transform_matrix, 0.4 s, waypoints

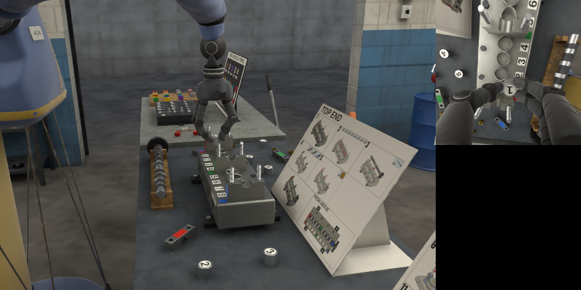R 679 -181 162, 0 0 -100, -99 -14 0, 19, tips 0 -21 176, 15 18 177, -15 23 178. Base. Camera 561 -1335 513, 10 94 -31, 99 -11 -2
matrix: 0.144 -0.990 0.003 0.679 -0.990 -0.144 0.000 -0.181 0.000 -0.003 -1.000 0.162; gripper: 0.019; thumb: 0.000 -0.021 0.176; index: 0.015 0.018 0.177; middle: -0.015 0.023 0.178
base: 0.000 0.000 0.000

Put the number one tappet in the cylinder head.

matrix: 0.223 -0.975 0.011 0.699 -0.975 -0.223 0.008 -0.160 -0.006 -0.012 -1.000 0.156; gripper: 0.004; thumb: 0.000 -0.014 0.174; index: 0.015 0.015 0.176; middle: -0.015 0.014 0.175
